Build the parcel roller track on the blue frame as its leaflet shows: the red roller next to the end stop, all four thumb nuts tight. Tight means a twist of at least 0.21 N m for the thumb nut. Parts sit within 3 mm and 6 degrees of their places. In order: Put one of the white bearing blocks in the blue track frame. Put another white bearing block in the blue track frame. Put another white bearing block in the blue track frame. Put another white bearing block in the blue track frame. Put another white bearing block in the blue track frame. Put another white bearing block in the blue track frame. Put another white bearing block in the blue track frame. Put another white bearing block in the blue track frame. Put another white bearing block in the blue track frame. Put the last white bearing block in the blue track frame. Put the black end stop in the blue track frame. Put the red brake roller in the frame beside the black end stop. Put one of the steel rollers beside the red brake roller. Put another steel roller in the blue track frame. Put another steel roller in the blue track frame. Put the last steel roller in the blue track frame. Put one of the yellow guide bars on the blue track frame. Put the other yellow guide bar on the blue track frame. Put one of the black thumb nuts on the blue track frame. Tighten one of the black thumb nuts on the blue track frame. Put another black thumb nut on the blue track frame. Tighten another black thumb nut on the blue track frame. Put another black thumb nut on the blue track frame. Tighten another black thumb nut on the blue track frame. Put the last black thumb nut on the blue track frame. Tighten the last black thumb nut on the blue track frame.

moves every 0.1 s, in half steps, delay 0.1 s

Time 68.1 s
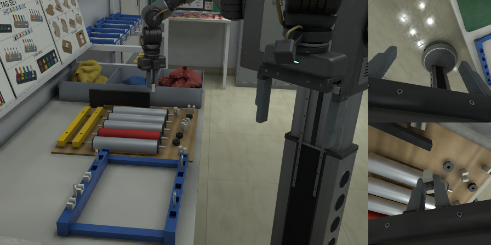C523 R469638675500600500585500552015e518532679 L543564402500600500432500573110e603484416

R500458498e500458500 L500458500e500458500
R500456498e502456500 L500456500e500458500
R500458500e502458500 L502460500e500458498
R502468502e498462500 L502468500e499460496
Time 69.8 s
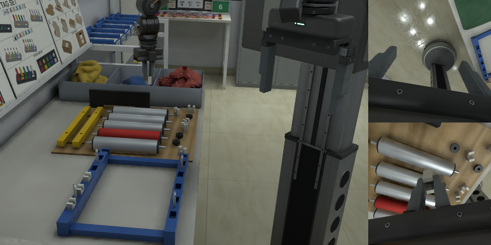C523 R466627661500600500588500547015e512520677 L543552402500600500432500573110e603470416

R469510381500516500500
R471510381500514500500
R469510381498514500500
R471510381498516500500
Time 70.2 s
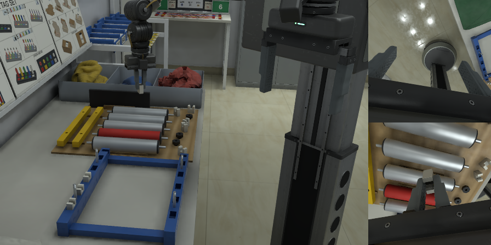C523 R460629638500600501593500537015e497524671 L543552402500600500432500573110e603470416

R471508381498516500500
R469508383500516500500
R469510383500516500500
R471510383500516500500
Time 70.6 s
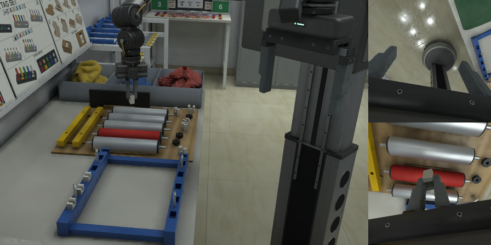C523 R454631615500600500596500527015e478526658 L543552402500600500432500573110e603470416

R471510383500516500500e415506399
R469508381500516500500e420502390
R469508383500516500500
R471508383498516500500
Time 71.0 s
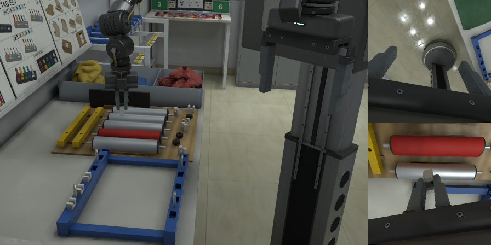C523 R448633591500600500599500516015e461527638 L543552402500600500432500573110e603470416

R471508383498516500500
R469508383500516500500
R469510381500514500500
R471510383500514500500e471508381
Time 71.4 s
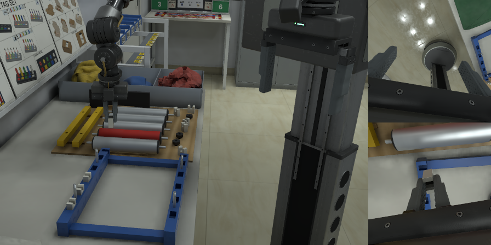C523 R441635565500600500600500503015e449530610 L543552402500600500432500573110e603470416

R472510389500514500500
R473510399500514500500
R481516424498512500500
R486526447498508502500
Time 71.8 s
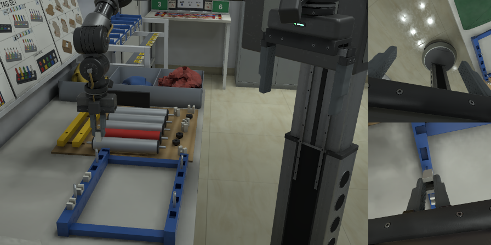C523 R436638544501600500600499494015e446532590 L543552402500600500432500573110e603470416

R492546471
R495562482
R497562494
R500552498
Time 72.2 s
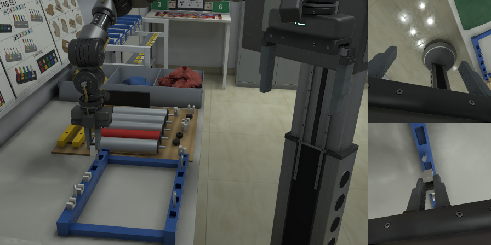C523 R434646538500600500600500491015e447538584 L543552402500600500432500573110e603470416

R500532500
hold
R500502500
hold
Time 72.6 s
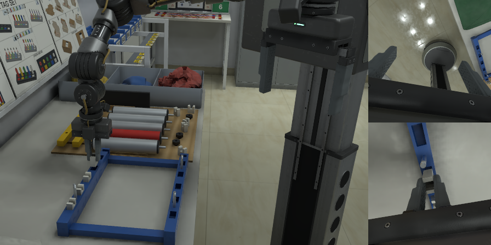C523 R434653538500600500600500492015e448543582 L543552402500600500432500573110e603470416

hold
hold
R498508500504502499500
R498514500
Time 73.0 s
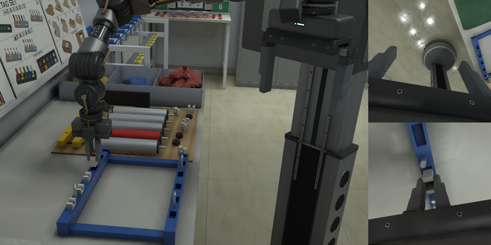C523 R434653538500600500600500491015e448543582 L543552402500600500432500573110e603470416

R500518500504500499500
R500516500502500500500
R500516500
R500516500
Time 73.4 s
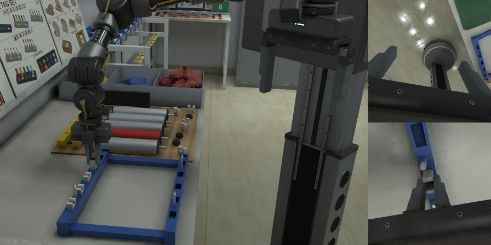C523 R434657538500600502600500491015e449546579 L543552402500600500432500573110e603470416

R500518500
R500520500e505508489
R500514500
R500506500
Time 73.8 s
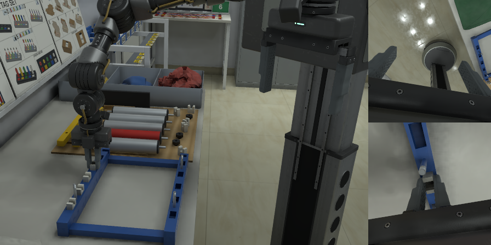C523 R434660538500600502600500491015e449547578 L543552402500600500432500573110e603470416

hold
hold
R500506502500500498519
hold
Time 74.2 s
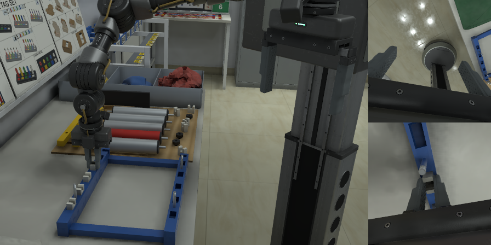C523 R434660538500600502600500491015e449547577 L543552402500600500432500573110e603470416

hold
R502504500
R500498500
R500474502
